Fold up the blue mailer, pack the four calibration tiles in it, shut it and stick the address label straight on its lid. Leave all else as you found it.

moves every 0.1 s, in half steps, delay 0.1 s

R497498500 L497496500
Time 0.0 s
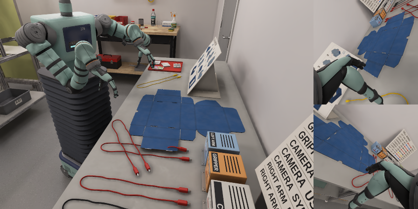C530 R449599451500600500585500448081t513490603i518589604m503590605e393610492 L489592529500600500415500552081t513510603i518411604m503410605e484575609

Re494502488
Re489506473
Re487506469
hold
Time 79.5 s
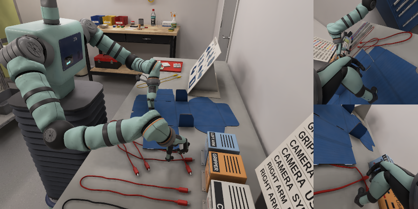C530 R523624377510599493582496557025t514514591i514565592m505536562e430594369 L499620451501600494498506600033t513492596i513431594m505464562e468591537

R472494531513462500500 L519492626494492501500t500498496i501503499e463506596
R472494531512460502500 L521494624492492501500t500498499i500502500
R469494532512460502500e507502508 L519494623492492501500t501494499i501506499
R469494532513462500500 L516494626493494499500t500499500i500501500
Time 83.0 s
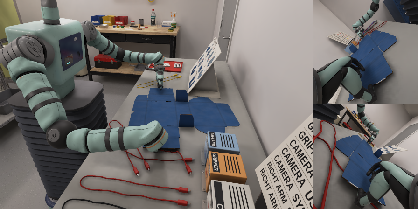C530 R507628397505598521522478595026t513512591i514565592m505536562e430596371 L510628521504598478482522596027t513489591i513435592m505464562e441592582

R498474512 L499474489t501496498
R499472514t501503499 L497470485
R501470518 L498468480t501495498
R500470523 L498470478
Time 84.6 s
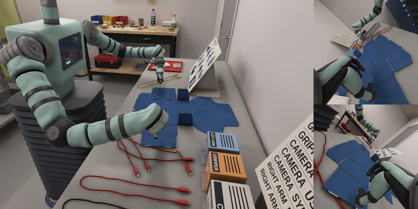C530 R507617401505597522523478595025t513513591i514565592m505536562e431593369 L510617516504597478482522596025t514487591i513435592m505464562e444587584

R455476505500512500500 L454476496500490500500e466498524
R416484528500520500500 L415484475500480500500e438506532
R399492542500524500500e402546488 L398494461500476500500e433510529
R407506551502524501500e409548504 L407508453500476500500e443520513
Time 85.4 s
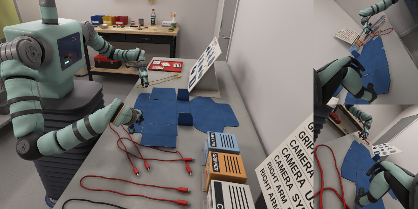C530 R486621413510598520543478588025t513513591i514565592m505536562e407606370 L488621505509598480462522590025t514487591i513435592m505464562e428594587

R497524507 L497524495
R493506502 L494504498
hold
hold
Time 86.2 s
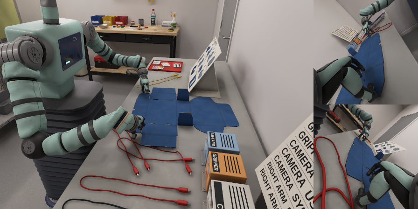C530 R487628416510597520543478587025t513513591i514565592m505536562e406609374 L489628503509598480461522589025t514487591i513435592m505464562e426598584

R497498539500512500500 L532500536500512500500
R497506529500508500500 L524506527
R498514512 L508514509
R499510507 L498510493
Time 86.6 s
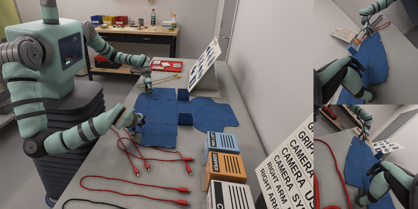C530 R487629421511598519548478585025t513513591i514565592m505536562e405611377 L494629508507598479466522591025t514487591i513435592m505464562e429595585

R500502510 L496500486
R498498509 L497496487
R498498509
R499494507 L498494493
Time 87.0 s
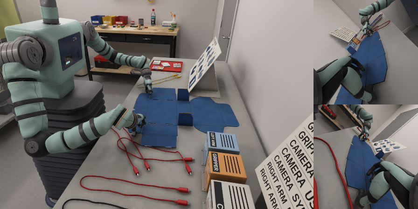C530 R487631422511598519548478585026t512512591i514565592m505536562e405612378 L494631507508598479466522591026t512488591i513435592m505464562e429596584

R499490507t502502500 L498490493t501498499
R499484507t502503499e503502505 L498484493
R498480506t503504499 L496480492t503497499
R498476509t503504498 L495476491t503496498
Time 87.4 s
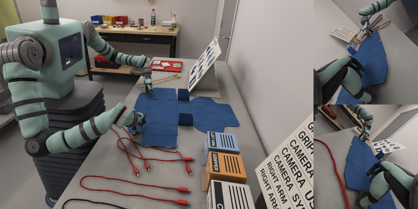C530 R487629423511598519548478585028t511510592i514565592m505536562e405612378 L494629506507598480466522591027t511489591i513435592m505464562e430596584

R498474512t504505498 L496474489t504495498
R497470516 L497470485
R499468520t505506498 L496468479t505495498
R501468527t506506498 L496468473t505495498
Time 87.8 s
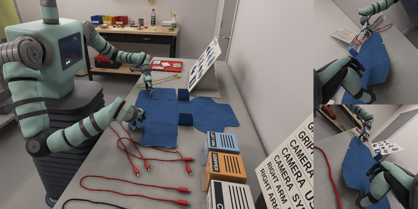C530 R487624424511598519548478585027t511511591i514565592m505536562e408610376 L494624505508598480466522592027t511489591i513435592m505464562e432594585

R501472534t506506498 L495470465497500500500t505495498e520506485
R499478543505500497500t506505498 L491478457494500498500t506496498e512518479
R495488550509500495500t506503499 L489488450490500497500e506526474
R498500557513500493500 L487502446485500496500t505500500e495536468
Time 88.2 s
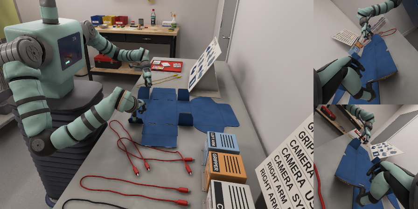C530 R487616430512597520548477585022t512516589i514565592m505536562e412609376 L493616499508597479467523591021t513483589i513435592m505464562e437593584

R499512558516502493500t506497502 L488512444484498495500t505504502e485546462
R499526556519502489500t505493503 L490524446479498494500t505508504
R500522548521500486500t501494502e465536562 L492518452476498491500t502506503
R498520537520500488500t499495502e466526555 L492520462479500491500t500504502
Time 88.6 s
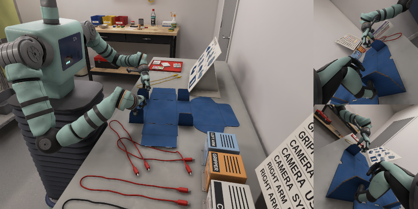C530 R488618442517594530547466582021t518517589i514565592m505536562e410615386 L492618487511594467467534588022t517484589i513435592m505464562e435601576

R497522529516500490500e470518543 L493522471483500492500t499503501
R497514516509500495500t498498501 L495514483489498494500t498502501
Rt498499501 Lt497501500
Rt497499500 Lt497500500
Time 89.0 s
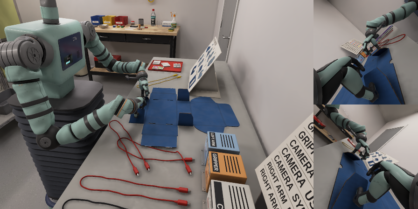C530 R488622448523589540544454577026t516512591i514565592m505536562e404619395 L491622481516588456469547583026t517488591i513435592m505464562e429608571

Lt497500500
Rt498500500 Lt498499500
hold
Rt499501500
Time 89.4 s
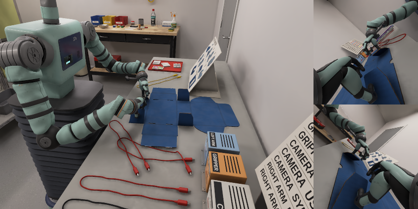C530 R488622448523589541544454577027t514512591i514565592m505536562e404619395 L491622481517588456469547583026t514488591i513435592m505464562e428608571

R499502502501500498500 L498502496
R499512507505500497500t500501500 L498512490496500499500
R498520512505500497500 L496520489494500498500t500499500
R498522512504500498500t500501500 L498522490
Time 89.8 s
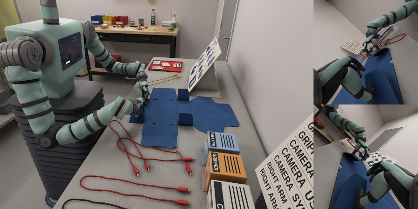C530 R488623449524588542543452576026t513513591i514565592m505536562e403619396 L491623480517588455469548582026t513487591i513435592m505464562e428609570

R498520509 L498518490498502499500
R498512506 L497514495
R500506500499500502500e503498484 L500504500502500501500t501499499
R502490494496500502500t503500500e512492466 L503490505503498503500
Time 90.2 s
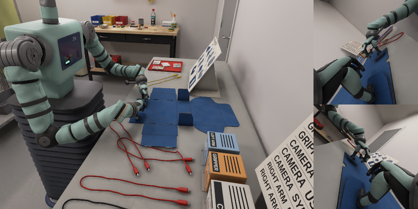C530 R487626451524587543543451576025t511513591i514565592m505536562e402620398 L490627478517587454470550582025t511487591i513435592m505464562e427610568

R504468483492502504500 L505468517507500503500t503501500
R498448468488502508500t502499500 L502448532515500504500t502501500
R492444452484500510500 L501444547519500508500t502501500
R492454443481498511500 L502454558521500509500t500501501e530448545
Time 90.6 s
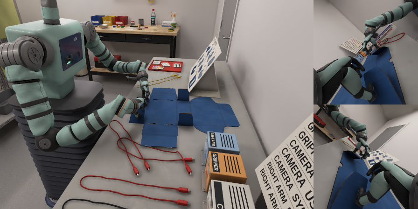C530 R488621447521591537545458578025t514514590i514565592m505536562e406617389 L491621482515591460469543585024t514486590i513435592m505464562e431606573

R494458447482498509500t499500500 L503458554518500507500t499500501
R496454463487500507500 L502454535513500506500
R509460463491496505500 L516460534510504503500t499500500
R535482441495488503500e534466471 L543484552506512502500
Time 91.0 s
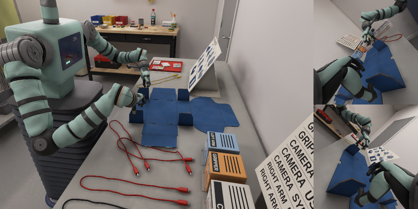C530 R487612436515596525547471583025t514513590i514565592m505536562e413608376 L492612493510596473466529589025t514487591i513435592m505464562e437595581

R552502419497484503500e536468478 L564504570504518501500
R557508413496482502500e540464479 L572510576504518501500
R559510414496480502500e547460484 L571512578504518501500
R557512413496480502500e553458491 L569516576504520501500
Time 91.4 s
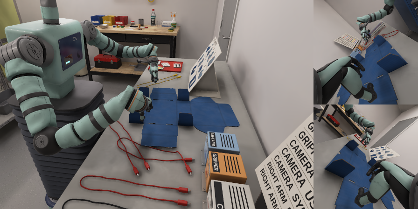C530 R497611420509597523538475589025t513513590i514565592m505536562e421600370 L504611507506597476476525594025t514487591i513435592m505464562e442587585

R553528422494484501500 L564530567504518501500
R544554435496492499500 L554556554
R532566454 L538566539
R517556473 L522556523
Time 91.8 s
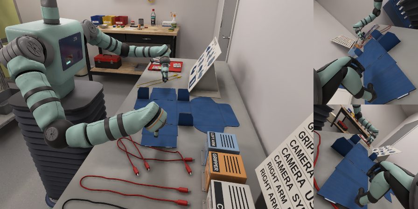C530 R509618403506597522528477593025t513513590i514565592m505536562e431594370 L519619522502597476488524596025t513487591i513435592m505464562e449586580

R508536486 L511536512
R502516494 L503516505
L499504502
hold
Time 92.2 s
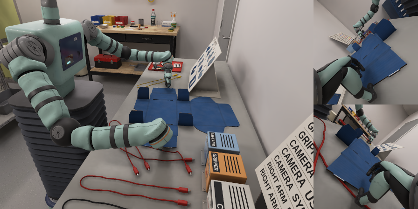C530 R512627399506597522528477593025t513513590i514565592m505536562e433594373 L522628526502597477487523596025t513487591i513435592m505464562e451588577

hold
R498508499 L497506497
R500518500 L497514497
R501512506 L498510493
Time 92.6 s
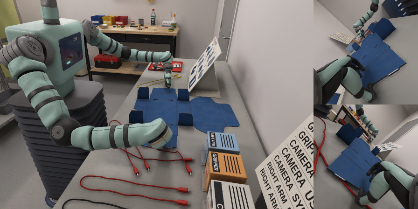C530 R512628399506598521528478593025t513513590i514565592m505536562e433594373 L522629526502597477487523597025t513487591i513435592m505464562e451589576

R500500510 L496502489
R498496509 L496498489
R498498506 L498498493
R498494506 L498494493
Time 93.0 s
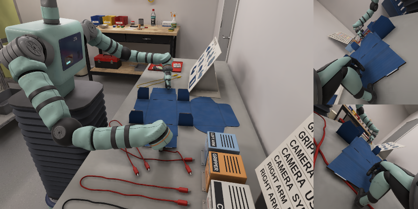C530 R512630400506598521528478593026t513513591i514565592m505536562e433595374 L522631524503597478487522597026t513488591i513435592m505464562e451590575

R499490504 L498490493
R499488504 L498484493
R498484506t501502499 L497480495t501498499
R498482509 L497480495t501497498
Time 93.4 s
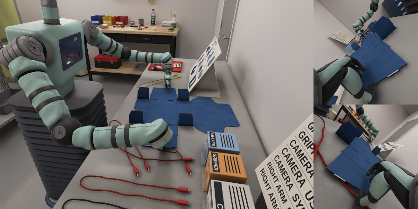C530 R512629400506598521528478593027t512511591i514565592m505536562e434595374 L522629524502598478487522597027t513489592i513435592m505464562e451589576

R498482509t502503499 L498480493t501496498
Rt502504498 L498486493t501496498
R499494504 L498492493t501496498
Lt502496498
